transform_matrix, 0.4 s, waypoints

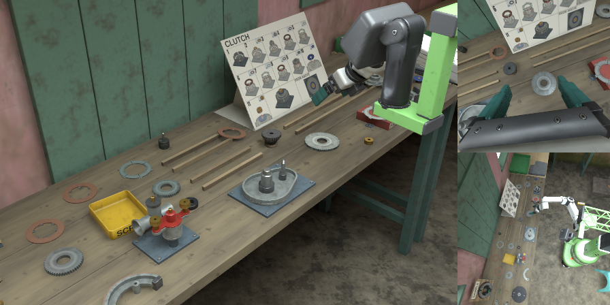R 867 -154 1007, 64 -5 -77, -7 -100 0, 94. Base. Camera 22 853 1625, 67 -52 -53, -62 -79 -2
matrix: 0.765 -0.074 0.640 0.867 -0.057 -0.997 -0.048 -0.154 0.641 0.000 -0.767 1.007; gripper: 0.094
base: 0.000 0.000 0.000

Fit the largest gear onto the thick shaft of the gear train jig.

matrix: 0.765 -0.074 0.640 0.872 -0.057 -0.997 -0.048 -0.151 0.642 0.000 -0.767 0.879; gripper: 0.054
